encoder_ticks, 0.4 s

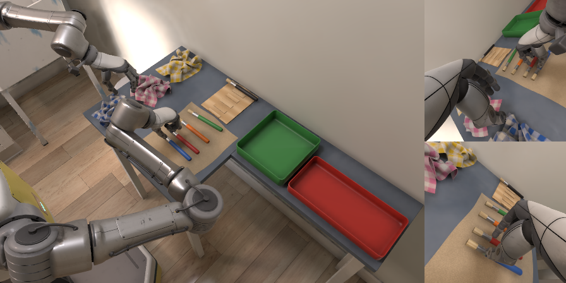R joints 62 33 -65 126 35 -107 91, 571 -27 50, 0 -3 -100, 100 -4 0, 12, tips 15 31 134, 16 71 136, 7 47 79, -11 44 71. L joints 84 77 -74 116 -93 52 -146, 544 159 153, -5 -10 -99, -87 50 0, 44, tips 14 -21 134, 25 -81 136, 6 -81 136, -11 -81 131. Torso joints 578. Base. Camera 262 -660 968, 35 44 -83, 72 -69 -7
2752,2427,1307,3477,2442,833,3083,12,15,31,134,16,71,136,7,47,79,-11,44,71,3001,2921,1210,3367,990,2634,388,44,14,-21,134,25,-81,136,6,-81,136,-11,-81,131,578,0,0,2048

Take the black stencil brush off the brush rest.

2790,2434,1312,3409,2472,885,3053,16,15,28,134,15,73,136,7,47,80,-11,44,71,3002,2921,1210,3367,991,2634,388,44,14,-20,134,25,-81,136,6,-81,136,-11,-81,131,578,0,0,2048
